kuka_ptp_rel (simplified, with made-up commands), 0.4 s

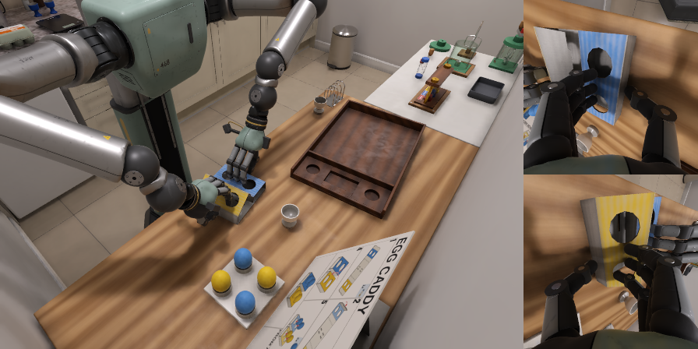R joints -51 117 31 111 -35 35 48, 469 -253 932, -3 61 -80, -5 79 61, 40, tips 0 -29 145, 23 28 146, 0 28 147, -23 10 147. L joints 99 16 -108 108 -43 1 95, 452 -119 915, 2 -48 -87, -4 87 -48, 40, tips 0 30 145, 23 -28 147, 0 -28 147, -23 -28 146. Torso joints 709. Base. Camera 845 -617 1579, -38 58 -72, 83 55 0

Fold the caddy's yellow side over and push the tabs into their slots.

R: PTP_REL {A1 -3.31, A2 2.57, A3 -1.62, A4 -5.22, A5 5.01, A6 9.11, A7 2.63}
R: GRIP(40.5)
L: PTP_REL {A1 0.10, A2 0.02, A3 0.07, A4 0.02, A5 -0.06, A6 0.10, A7 0.06}
L: GRIP(38.1)
SET_torso({t1 -1.0})
